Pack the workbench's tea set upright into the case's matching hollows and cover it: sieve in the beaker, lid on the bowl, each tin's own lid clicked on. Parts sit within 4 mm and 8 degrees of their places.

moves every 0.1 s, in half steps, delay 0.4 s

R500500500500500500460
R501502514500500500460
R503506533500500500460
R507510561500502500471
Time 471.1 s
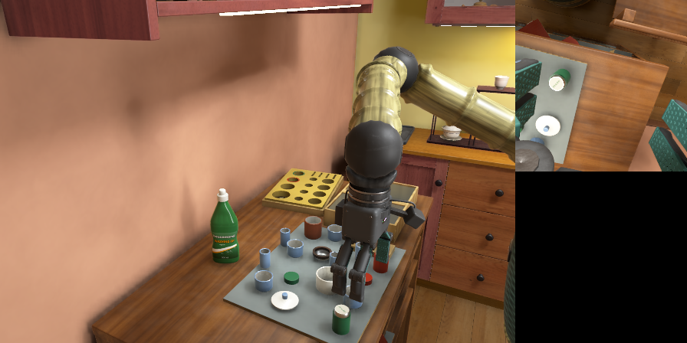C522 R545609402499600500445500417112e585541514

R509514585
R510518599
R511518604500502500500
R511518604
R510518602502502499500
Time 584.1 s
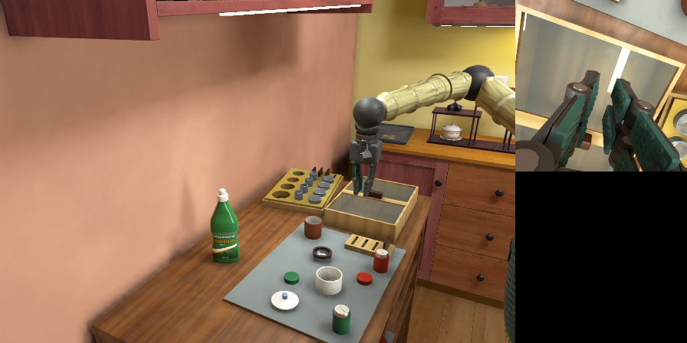C522 R579630536499600501413499549016e682566600

R516500395497504500500e432480475
R514508412
R509522437
R504532463
R502536483
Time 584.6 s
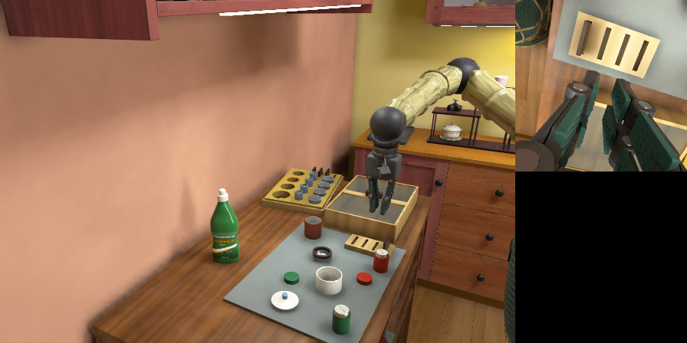C522 R584630507500600501415500552016e666559595

R501528494
hold
hold
hold
R499514498
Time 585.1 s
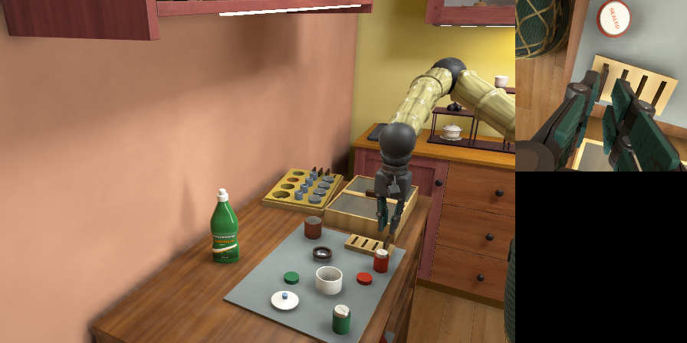C522 R586637495500600500415500553016e654558591

R499528498
R499534498
R499532498
R500528500
R500522500e494516502
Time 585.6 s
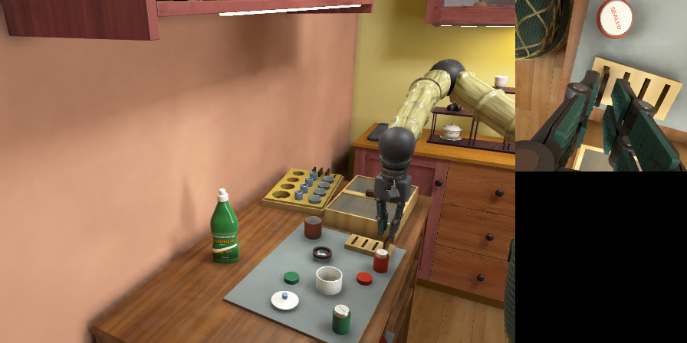C522 R586640495500600500415500553016e653559592

R502512499e496512501
Re498506501
hold
R499500498500500500484
hold
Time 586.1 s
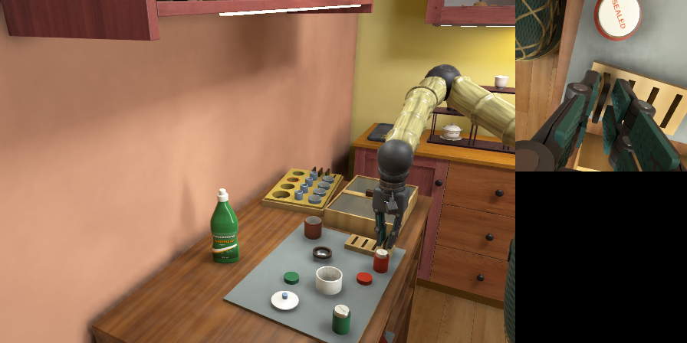C522 R586647495500600500415500553016e651564592

hold
hold
hold
hold
hold
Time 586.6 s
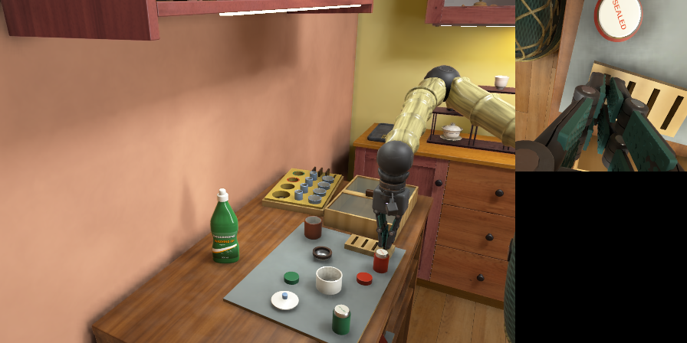C522 R586648494500600500415500553005e650564592

hold
R500500500
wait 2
R500480500
R500458500
R501440502
R499434506
R496444524
R495460548e547500514
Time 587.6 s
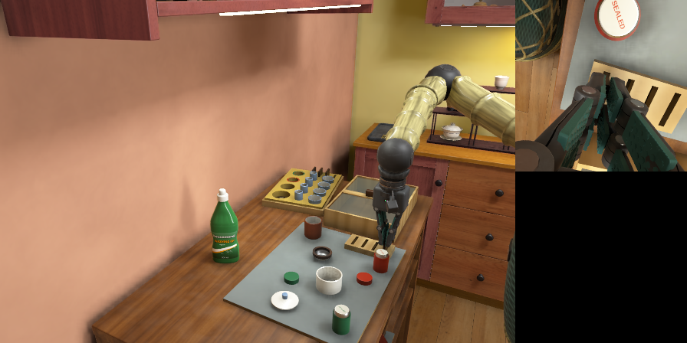C522 R586645495500600500415500553005e651563592

R491476576500498500500e561518523
R489486598500496500500e571526525
R488490607500496500500
R488492607503496500500
R488490607503496500500
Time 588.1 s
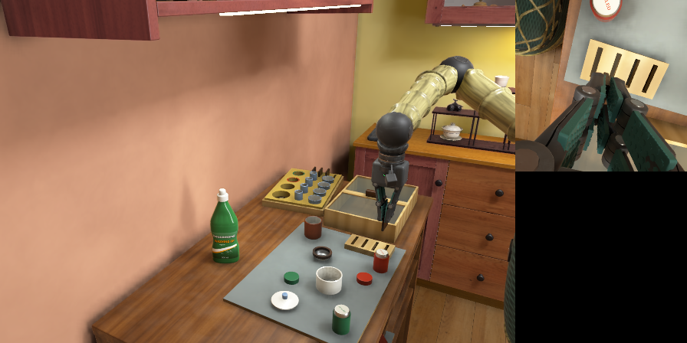C522 R585631500500600500415500553005e660557593

R486490608502496499500
R486490608503496500500
R486490608503496500500e543520509
R486492608501496502500e536522507
R487496610501494502500e532518505
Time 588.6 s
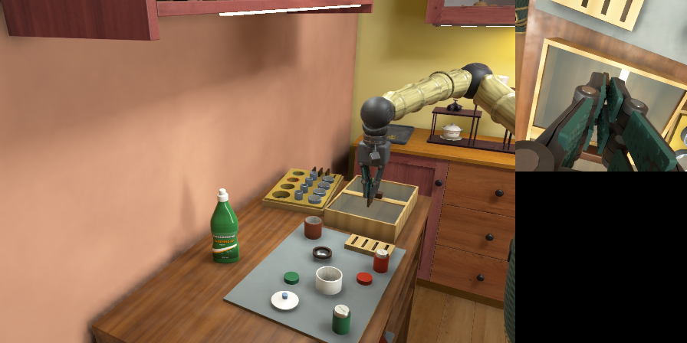C522 R582627532500600499413501549005e679564599

R487498610e527516504
R488502607503496500500
R486504608502494499500
R486504608
R486502608503496500500
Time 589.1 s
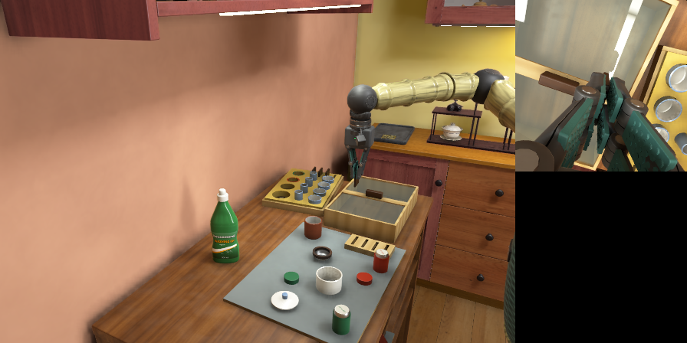C522 R579625562500600499411500545005e691569602

R486502608
R486502608503496500500
R486506605e487514503
R487512590503498500500
R489522567
